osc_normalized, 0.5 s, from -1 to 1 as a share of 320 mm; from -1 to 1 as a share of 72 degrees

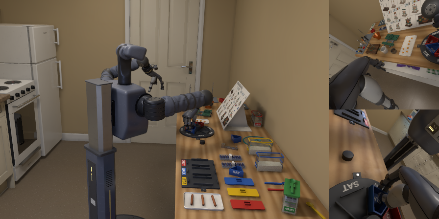R 499 -93 42, -6 -3 -100, -100 -7 6, 5, tips 15 36 124, 24 56 125, 7 56 125, -10 43 56, -22 42 51. L 460 200 254, 0 0 -100, -100 0 0, 96, tips 15 12 123, 23 -106 124, 6 -106 125, -10 -40 66, -21 -39 60. Base. Camera -924 -1321 744, 66 69 -29, 72 -69 3

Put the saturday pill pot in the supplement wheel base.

[0.000, 0.000, 0.000, 0.000, 0.000, 0.000, 0.68, 0.000, -0.005, 0.000, 0.001, 0.013, 0.000, 0.000, 0.014, 0.000, 0.000, -0.005, 0.021, 0.000, -0.007, 0.022, 0.000, 0.000, 0.000, 0.000, 0.000, 0.000, -1.00, 0.000, 0.000, 0.000, 0.000, 0.000, 0.000, 0.000, 0.000, 0.000, 0.000, 0.000, 0.000, 0.000, 0.000, 0.000, 0.000, 0.000, 0.000]
